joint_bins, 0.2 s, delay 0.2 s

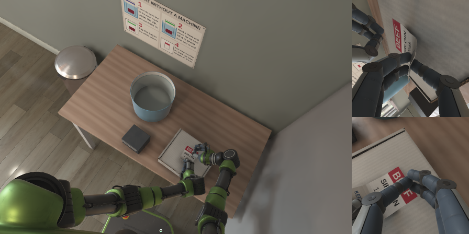R joints 8 20 51 51 -94 9, 595 -127 109, 43 51 -74, 77 -64 0, 0, tips 0 -5 144, 12 4 146, -12 4 146. L joints -53 23 48 -20 -79 62, 502 -100 95, 77 26 -58, -63 19 -76, 0, tips 0 7 144, 12 -6 146, -12 -7 146. Torso joints 801. Base. Camera 129 -21 1481, 40 4 -92, 35 -93 11

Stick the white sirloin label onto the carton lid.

126 128 125 129 131 127 0 128 128 128 128 128 128 128 128 128 128 128 128 128 129 126 0 128 128 128 128 128 128 128 128 128 128 128 128 128
